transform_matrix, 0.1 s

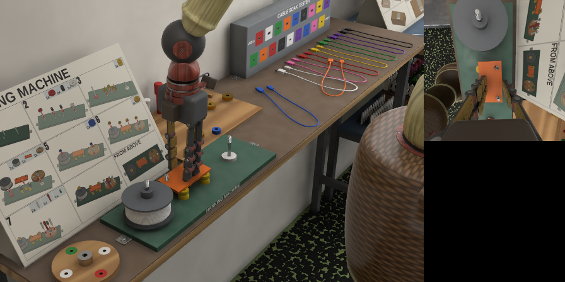R 489 263 62, 5 0 -100, 100 -5 5, 37. Base. Camera -178 1136 761, 48 -71 -51, -83 -56 0
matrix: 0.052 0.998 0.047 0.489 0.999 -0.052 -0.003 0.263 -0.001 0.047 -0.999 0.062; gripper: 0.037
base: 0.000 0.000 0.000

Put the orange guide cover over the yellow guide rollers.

matrix: 0.044 0.998 0.032 0.481 0.999 -0.044 -0.002 0.262 0.000 0.032 -0.999 0.058; gripper: 0.030
